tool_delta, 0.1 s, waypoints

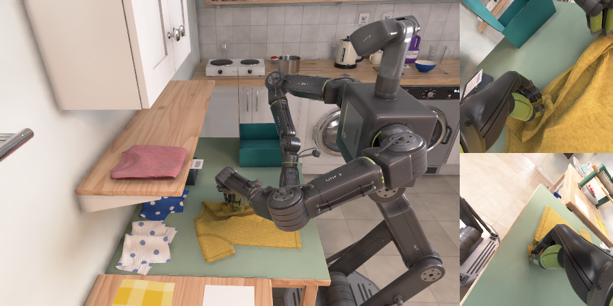R 226 787 949, -1 100 -1, -8 -1 -100, 0, tips 15 40 125, 16 52 126, 6 43 74, -10 40 66, -21 39 60. L 7 778 918, 1 100 -1, -13 -1 -99, 11, tips 15 -32 124, 21 -60 125, 4 -57 125, -12 -57 122, -27 -62 109. Base. Camera 1625, -1 51 86, 100 3 0

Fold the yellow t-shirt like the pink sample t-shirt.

R500499503501500500500t500506499i501496499m500500500r500500500l501500500 L500500499499500500491t500495500i500505500m500505500r500505500l500505500 B500500500
